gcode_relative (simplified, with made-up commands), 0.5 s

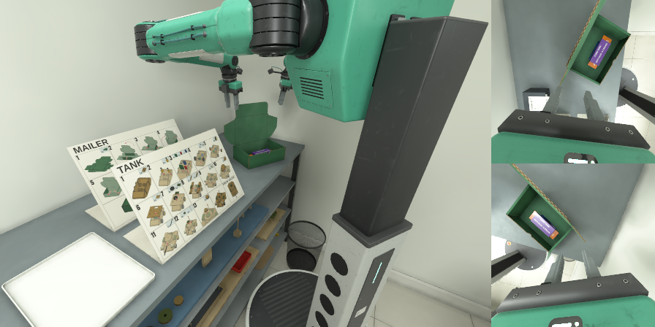R 647 -180 298, 9 12 -99, 88 -47 3, 37. L 618 121 301, 9 -14 -99, -91 -42 -3, 45. Base. Camera -410 548 547, 80 -40 -45, -43 -90 3

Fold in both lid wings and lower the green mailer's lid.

T1 G91 G1 X28.6 Y6.0 Z11.1 A2.7 B-0.3 C28.6 S37.2
T2 G91 G1 X23.1 Y12.2 Z7.3 A-2.3 B-0.1 C-15.2 S37.2
